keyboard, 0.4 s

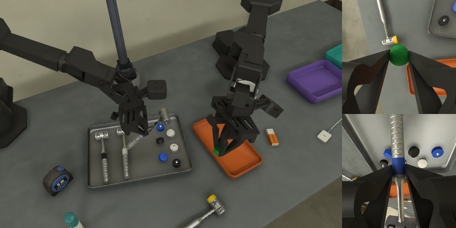R -68 607 464, 39 92 -4, -9 8 99, 15. L 120 542 359, -17 94 -30, -27 24 93, 24. Camera 717, 0 76 65, 100 0 0

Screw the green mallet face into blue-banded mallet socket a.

R> d2 r15 s2 i20 e28 l4 x10 L> a27 r30 w25 i10 q22 j19 x10
